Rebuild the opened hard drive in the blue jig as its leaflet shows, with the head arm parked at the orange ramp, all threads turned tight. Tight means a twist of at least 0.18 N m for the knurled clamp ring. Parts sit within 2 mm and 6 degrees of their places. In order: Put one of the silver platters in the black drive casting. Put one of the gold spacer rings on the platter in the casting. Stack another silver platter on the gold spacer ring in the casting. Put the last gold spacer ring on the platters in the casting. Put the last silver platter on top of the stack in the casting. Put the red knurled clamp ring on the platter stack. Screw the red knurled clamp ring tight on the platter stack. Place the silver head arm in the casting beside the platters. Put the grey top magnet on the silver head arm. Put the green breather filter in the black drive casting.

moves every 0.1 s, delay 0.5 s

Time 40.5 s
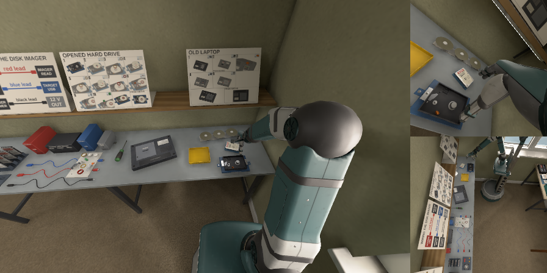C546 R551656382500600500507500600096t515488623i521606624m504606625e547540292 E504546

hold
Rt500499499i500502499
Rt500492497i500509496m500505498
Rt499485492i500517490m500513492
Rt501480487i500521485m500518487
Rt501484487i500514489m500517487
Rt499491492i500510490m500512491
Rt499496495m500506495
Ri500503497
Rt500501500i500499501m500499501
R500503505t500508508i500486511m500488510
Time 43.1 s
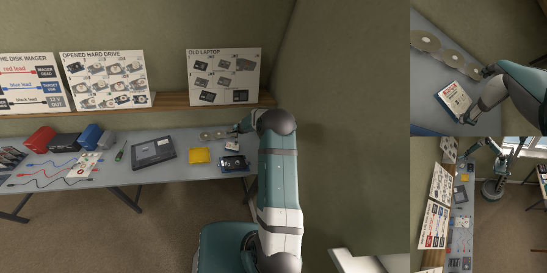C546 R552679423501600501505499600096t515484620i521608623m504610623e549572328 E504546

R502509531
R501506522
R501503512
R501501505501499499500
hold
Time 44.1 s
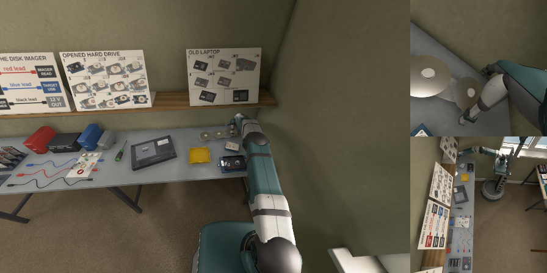C546 R553690452501600502504498600096t515483621i521610622m504611623e550605340 E504546

R497486466
R497488469
R498492478
R499496489
hold
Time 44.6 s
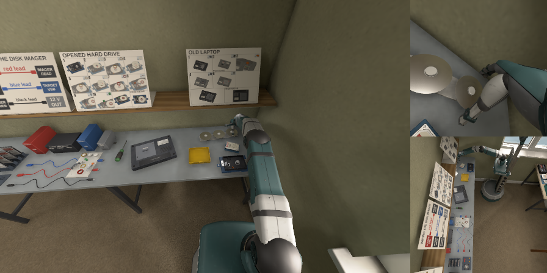C546 R552688446501600503504497600096t515483621i521610622m504611623e549594338 E504546

hold
hold
R500503507
R501506516
R501511528
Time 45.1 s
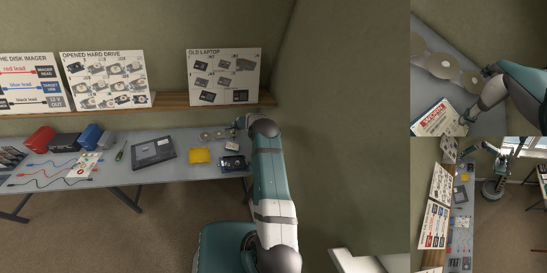C546 R552684436501600503504497600096t515483621i521610622m504611623e549582333 E504546

R502513534
R501512529
R501508521
R500504511
hold
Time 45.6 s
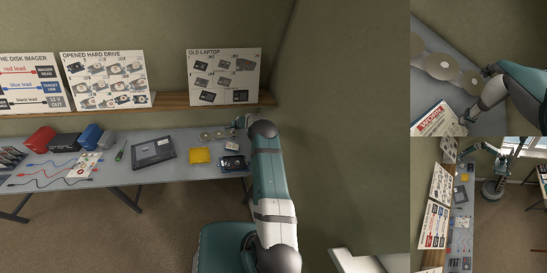C546 R552686441501600502504498600096t515483621i521610622m504611623e549590337 E504546

hold
hold
R501504501
R501508501
R500512500
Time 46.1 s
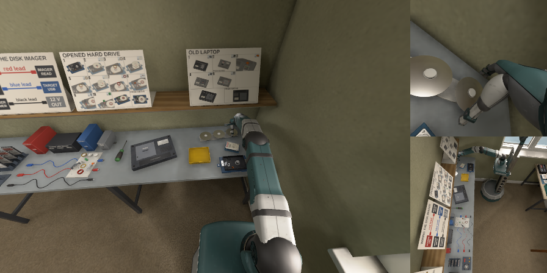C546 R552690452501600502504498600096t515483621i521610622m504611623e549605340 E504546

R500513500
R500511500
R500507500
R500503500
hold
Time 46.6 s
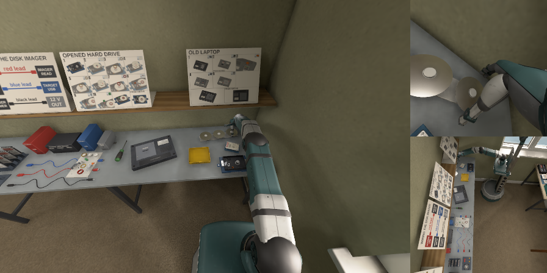C546 R552692452501600502504497600096t515483621i521610622m504611623e549607340 E504546

hold
Rt500505502i500496502m500495502
Rt500507503
Ri500496503m500496502
Rt500505502i500496502m500496501
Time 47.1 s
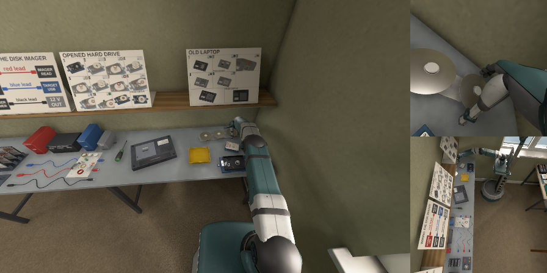C546 R552696452501600503504497600096t515483621i521610622m504611623e549610341 E504546

Rt500505501m500494500
Rt500506501i500495501m500495500
Ri500495500m500495500
Rt500500501i500495500m500499500
Rt500501501i500499501
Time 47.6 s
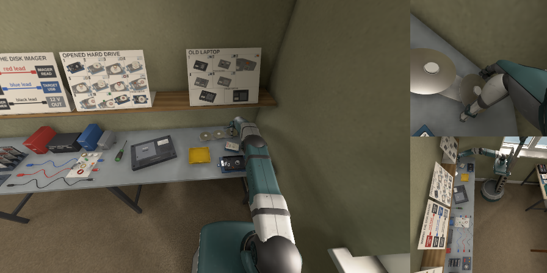C546 R552697452501600503504497600096t515490624i521606624m504605625e549610341 E504546

Rt500502501i500500501m500499500
Rt500503501
Ri500497500
Ri500500499
hold
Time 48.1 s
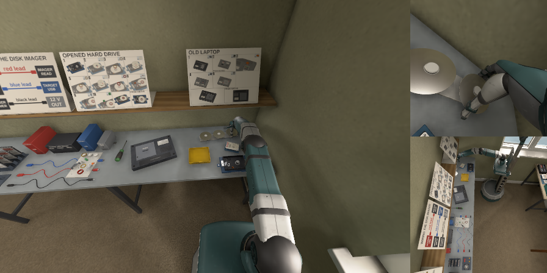C546 R552696452501600503504497600093t515492624i521600625m504600625e549610341 E504546

hold
hold
R500499500
hold
R500498500
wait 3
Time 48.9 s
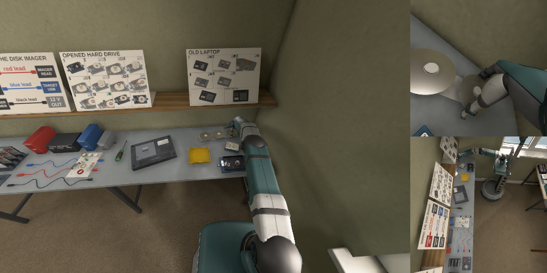C546 R552696452501600503504497600092t515492624i521599626m504600625e549610341 E504546

R500501500
hold
R500502499
hold
R500502500
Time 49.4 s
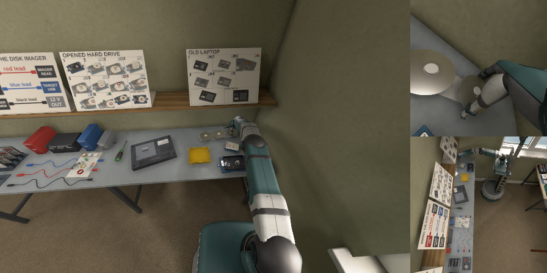C546 R552696452501600503504497600092t515492624i521598626m504600625e549609341 E504546

hold
hold
hold
Rt500501500i500501500
Rt500501500
Rt500498499i500502499m500502500
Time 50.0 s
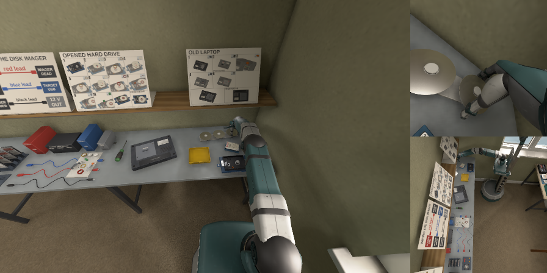C546 R552696452501600503504497600092t515492624i521598626m504600625e549610341 E504546

Rt500496499i500504499m500505500
Rt500491496i500513495m500511498
Rt500493497i500516493
Ri500508496
Rt500498499i500502498m500501499
hold
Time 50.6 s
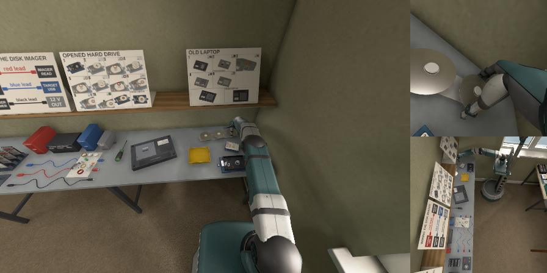C546 R552697452501600503504497600094t515491624i521599626m504601625e549610341 E504546

hold
hold
R501500499
hold
hold
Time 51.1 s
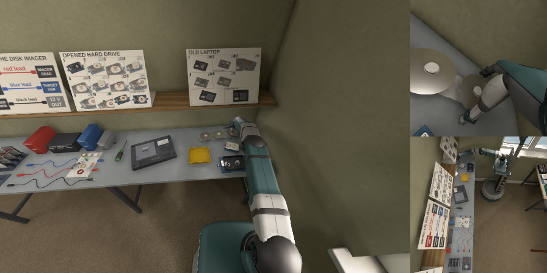C546 R552697452501600503504497600096t515484621i521608623m504611623e549610341 E504546

hold
Rt500504503i500494502m500496503
hold
Rt500505502i501495501m500495502
Rt500504502i501503499m500494500
Rm500495500
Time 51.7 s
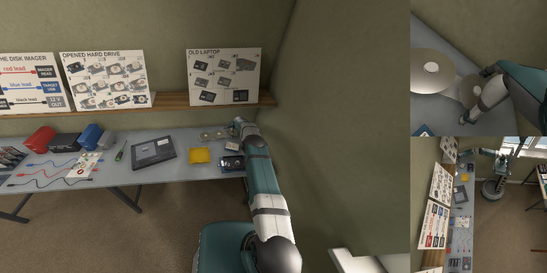C546 R552697452501600503504497600096t515483621i521606624m504610623e550610341 E504546

Rt500502501i500504499m500495500
Rt500508501m500495500
Rm500495500
Rm500500501
Rt500501500i500499500m500498500
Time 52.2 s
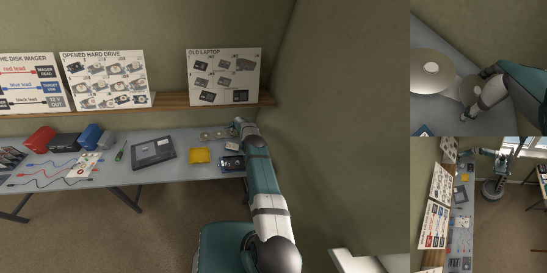C546 R552697452501600503504497600096t515489623i521601626m504603625e550610341 E504546

R500500500t500501501
Rt500502501i500498501m500495500
Rt500504501
hold
hold
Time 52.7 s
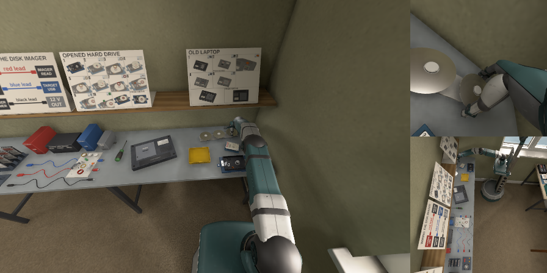C546 R552697452501600503504497600092t515495624i521603625m504601625e550610341 E504546

R500499500
hold
R500498500
R500498500
hold
hold
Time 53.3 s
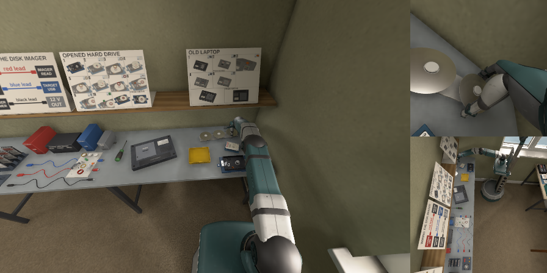C546 R552697452501600503504497600091t515494624i521601626m504600625e550610341 E504546

R500498500
R500495500
R500490498
R500485494
R500485481t498503500m501497500
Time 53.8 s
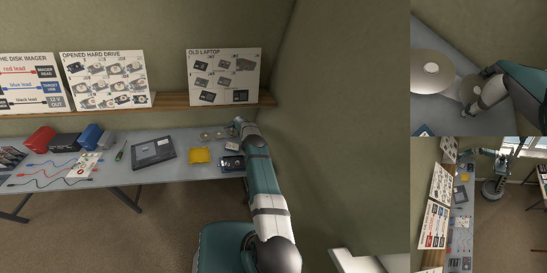C546 R552696452501600503504497600091t516494624i521601626m504600625e550609341 E504546

R501488467500501500500
R501492455
R500494447
R500496444499501500500t501503501m500497500
R500497444
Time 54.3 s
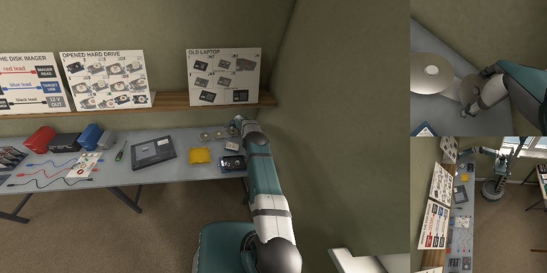C546 R552691448501600503504497600091t515494624i521601626m504600625e550600339 E504546

R500499444
R500502444499501500500
R501504444
R501505445499501500500
R500505446
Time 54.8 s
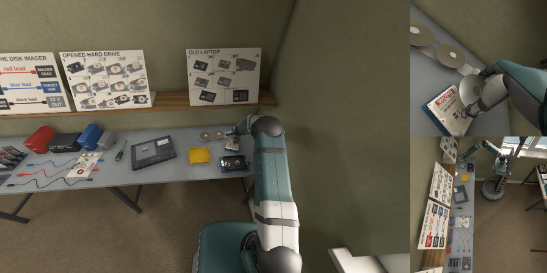C546 R553688422501600504506496600092t515494624i521601626m505600625e550574329 E504546

R500505449498501500500
R500505459
R501504472499501500500
R501502487
R500500496
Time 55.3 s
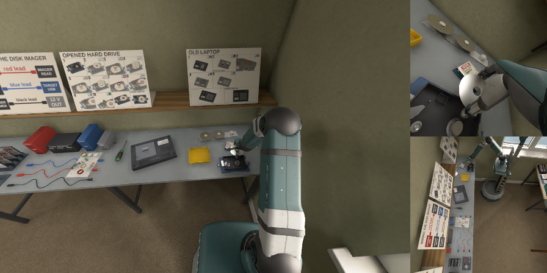C546 R553690390501600504507496600092t515494624i521601626m505600625e550561319 E504546

hold
R500500500
hold
R500502501500501501500
R500503501501502501500
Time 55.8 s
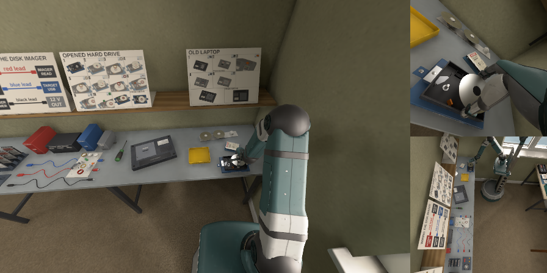C546 R553691380501600503508497600092t515494624i521601626m505600625e551557316 E504546

R501504501502502501500
R501504501502502501500
hold
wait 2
Rm499498500
Rt500501500m500499500
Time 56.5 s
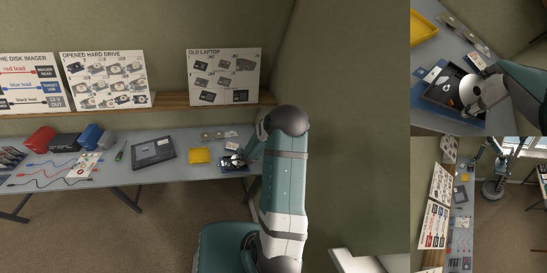C546 R553692380500600504511496599092t515494624i521601626m505600625e551559317 E504546

Rt500499500i500501500m500501500
Rt500497500i500503499m501503500
Rt500495499i500505498m500505500
Rt500492497i500507497m500509498
Ri500506497
Rt500496498m500504499
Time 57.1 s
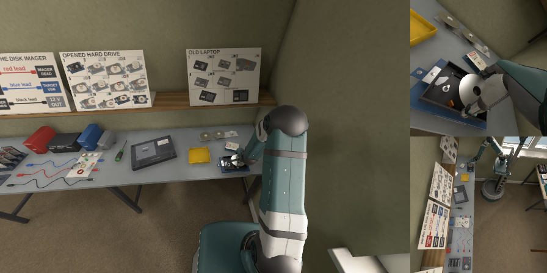C546 R553692380499600505511495599092t515494624i521601626m504600625e551559318 E504546

R500499500
R500495500
R500491500
R500488500
R500489500
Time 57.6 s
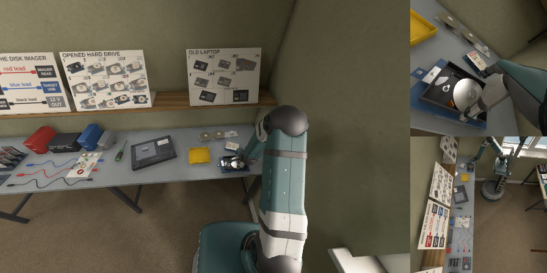C546 R553692380499600505511495599096t515485622i521604625m505610623e551559318 E504546

R500493500
hold
hold
hold
Rm500498501
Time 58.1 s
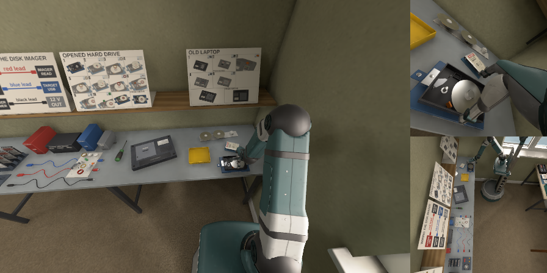C546 R553689380499600505511495599096t515485621i521604625m505610623e551556315 E504546

Rt500501501i498504499m499483501
Rt500502501i496503499m500453488
Rt500503501i495501499m501441464
Rt500502501i496499500m502458456
Rm501482470
Rm501496488
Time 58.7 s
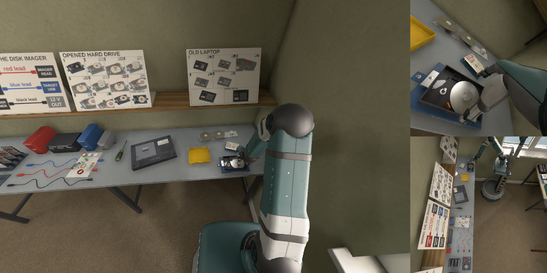C546 R553687380499600505511495599096t515485621i521605625m504608624e550555314 E504546

Rm501498493
hold
R496500500t500512502i500488502m500500496
R488500500500498500500
R475500500500494500500t500513501i500488500
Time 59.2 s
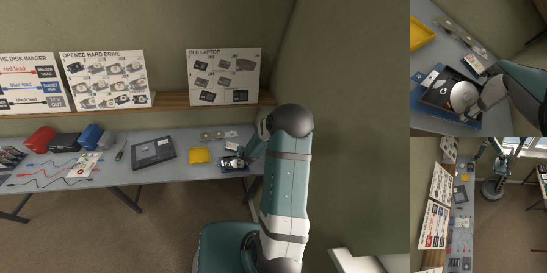C546 R553688380499600505511495599073t515487623i515606624m506544580e550555314 E504546

R461500501500491500500t500509496i500489491
R450500500500489500500t500509491i500488486
R445500499499487500500t501512483i501489484
R442500496499487500500t500509486i500497493
R442500493500487500500i501497496
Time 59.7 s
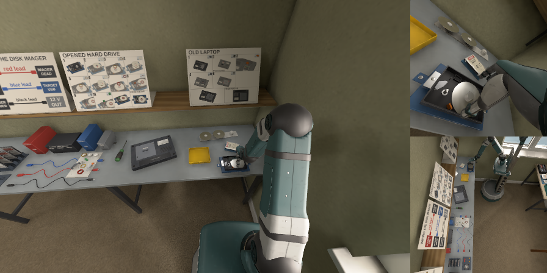C546 R548688380499600505507495600054t515500625i515593626m506544574e548555314 E504546

R442500490500487500500t499500500i500500499
R442500487500487500500t500502501i501497498m500500498
R442500485500487500500t500501499i499500500m500499500
R443500482499487500500t501504498i500498499m500500499
R444500479499487500500t500499500m500500501
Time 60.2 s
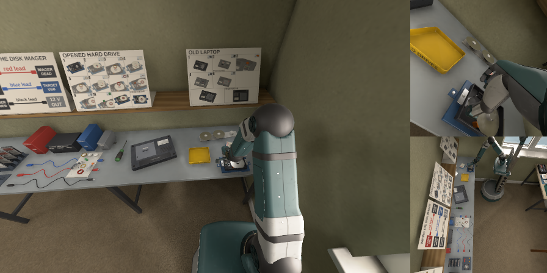C546 R521688379499600504485496599031t516515608i516578609m506544574e535556314 E504546

R445500476500487500500t500501500i500496499m500500499
R446500474500487501500t500500499i500501500m500500501
R447500471500487500500
R449499469499487500500
R450499467499487500500
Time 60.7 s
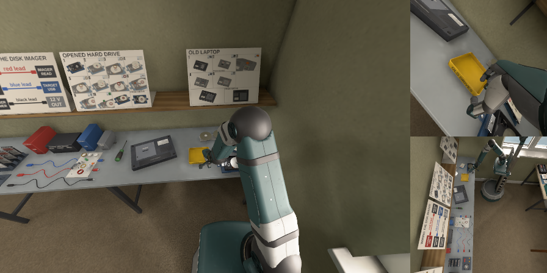C546 R492688371499600502462497592027t516517608i516576607m506544573e522556310 E504546

R452499465500487501500
R454500462500487500500
R456500459499487500500
R458500458499488500500
R460500456499488500500
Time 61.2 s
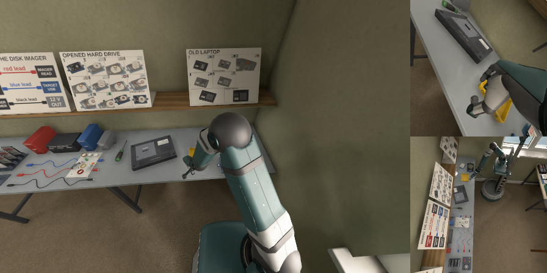C546 R469688358499600502443498582027t516518607i516576607m506543574e510556304 E504546

R462500454500487500500
R464499452500487500500
R466499451500487500500
R469499450499487500500
R471500448499488500500
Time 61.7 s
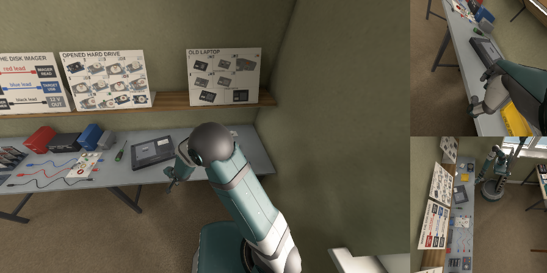C546 R446688338499600501425499566027t516518607i516576607m506543574e499556294 E504546

R474500446499488500500
R476500445500487500500
R479500446500487500500
R482500448500488500500
R486500455499490500500
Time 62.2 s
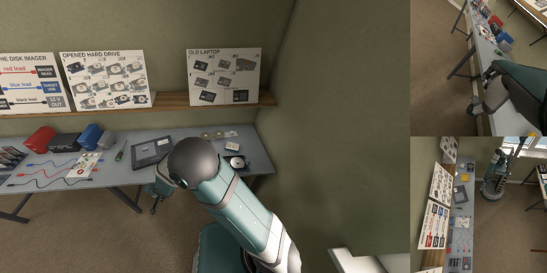C546 R429688313500600501412500547027t516518607i516576607m506543574e491557283 E504546

R490500466499493500500
R494500479
hold
hold
hold
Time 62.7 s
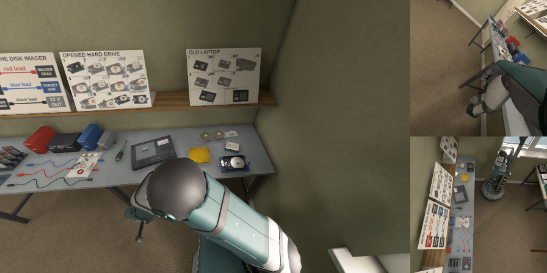C546 R418688285500600501403500524027t516518607i516576607m506543574e487557271 E504546

R500500499500499500500 E502500
E516504
R500499500500500500500 E543511
E577519
E609527
E633533
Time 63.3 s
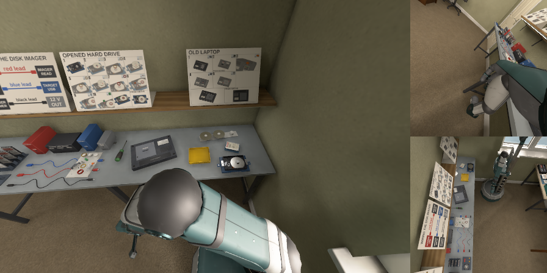C546 R416688280500600500402500521027t516518607i516576607m506543574e486557269 E504546

E645536
E644536
E631533
E606527
E570518
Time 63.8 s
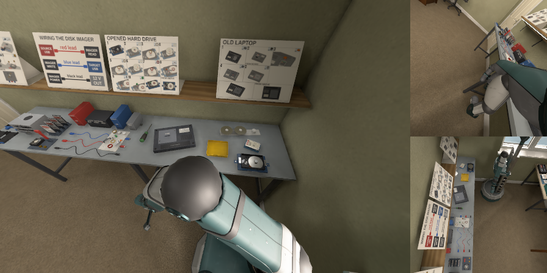C552 R443685310500600500418500558027t516518607i516576607m506543574e503555272 E528552

hold
hold
hold
hold
hold
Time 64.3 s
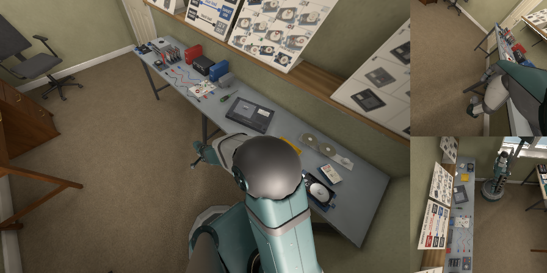C561 R499683330500600500467500594027t516518607i516576607m506543574e526552265 E563561

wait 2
B500500498
B499500494
B498500488
B497500481
B496500474
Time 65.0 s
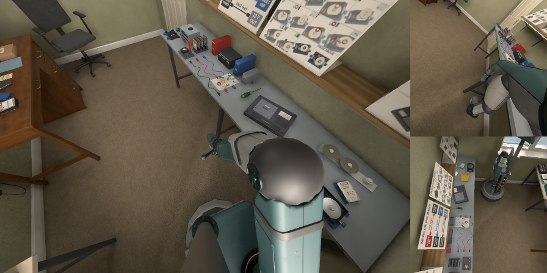C562 R508682330500600500475500597027t516518607i516576607m506543574e529552263 E568562

R501500500 B495500468
B494500462
B493500457
B492500452
B491500447
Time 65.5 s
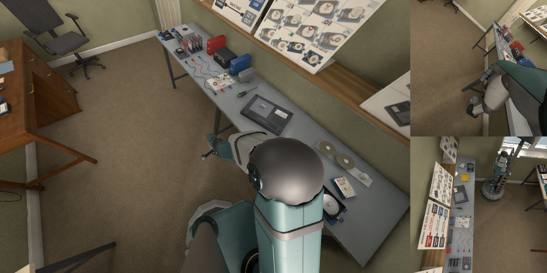C562 R508682330500600500475500597027t516518607i516576607m506543574e528552263 E568562

R501500499 B491501441
B490501436
R501500500 B489501432
B488501429
B488501426
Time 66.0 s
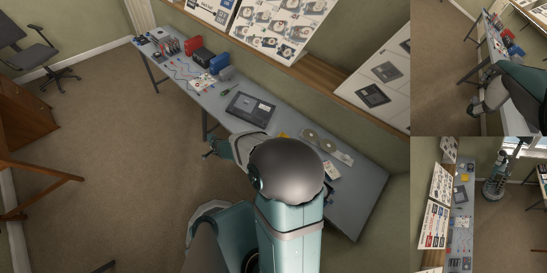C562 R508682330500600500475500597027t516518607i516576607m506543574e529552263 E568562

B488501422
B487501419
B487501417
B486501415
R501500500 B486501413
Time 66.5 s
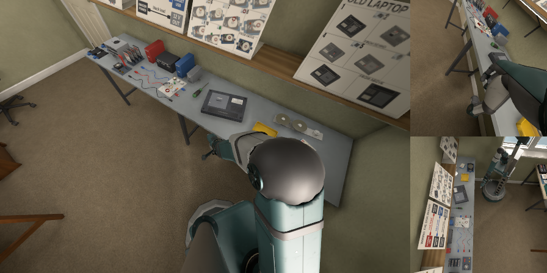C562 R508682330500600500475500597027t516518607i516576607m506543574e529552263 E568562

B486501412
B486501413
B486501412
B486501412
B486501413
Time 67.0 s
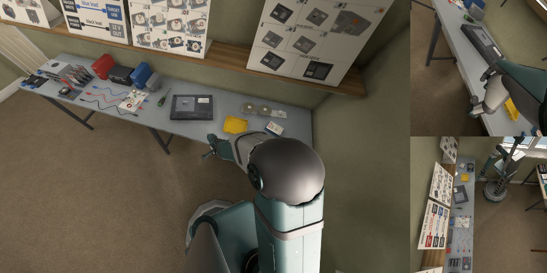C562 R508682330500600500475500597027t516518607i516576607m506543574e527552263 E568562

B486501415
B487501416
B487501419
B487501422
B488501425
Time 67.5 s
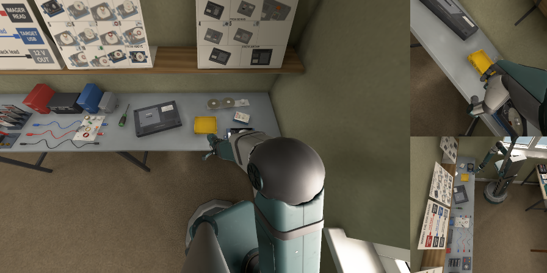C562 R508682330500600500475500597027t516518607i516576607m506543574e529552263 E568562

B489501429
B489501433
B490501437
B491501441
R500500500 B491501446
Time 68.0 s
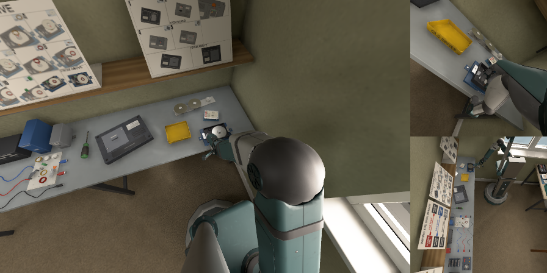C562 R508682330500600500475500597027t516518607i516576607m506543574e529552263 E568562

B492501451
B493501457
B494501463
B495501469
B496501475
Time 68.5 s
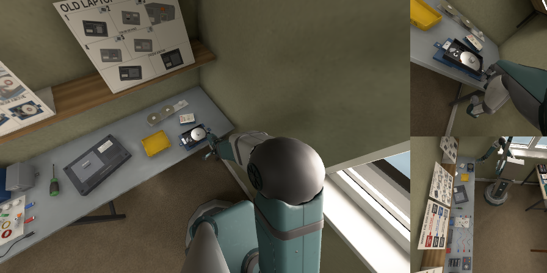C562 R508682330500600500475500597027t516518607i516576607m506543574e529552263 E568562

R500499500 B497501480
B498501486
R499500500
B499501499
B496501501
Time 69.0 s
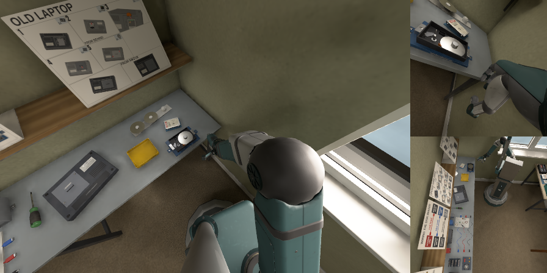C562 R508682330500600500475500597027t516518607i516576607m506543574e529552263 E568562

B491501502
B486501504
B481500506
B477500508
B472500510
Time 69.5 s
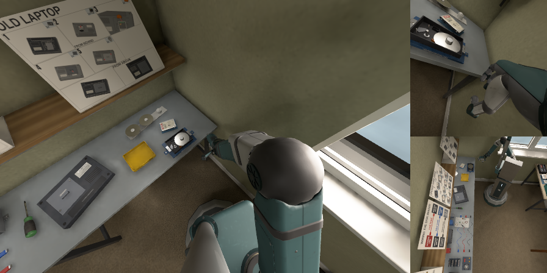C562 R507682330500600500475500597027t516518607i516576607m506543574e528552263 E568562

B468500511
B464500512
B460500513
B455499514
B451499515
